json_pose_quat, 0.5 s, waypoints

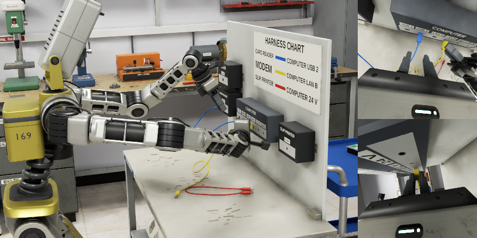R 685 -23 998, 53 85 1, 0 1 -100, 12. L 628 85 1058, 50 -4 -87, -2 -100 3, 31. Base. Camera -10 -1727 1514, 25 94 -25, 96 -26 -4
{"right": {"position": [0.685, -0.023, 0.998], "rotation": [0.682, -0.678, 0.193, -0.193], "gripper": 0.012}, "left": {"position": [0.628, 0.085, 1.058], "rotation": [0.017, 0.966, -0.004, 0.258], "gripper": 0.031}, "base": [0.000, 0.000, 0.000]}

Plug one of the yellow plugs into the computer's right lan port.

{"right": {"position": [0.698, -0.023, 0.997], "rotation": [0.679, -0.678, 0.201, -0.197], "gripper": 0.000}, "left": {"position": [0.629, 0.086, 1.057], "rotation": [0.017, 0.966, -0.003, 0.257]}}
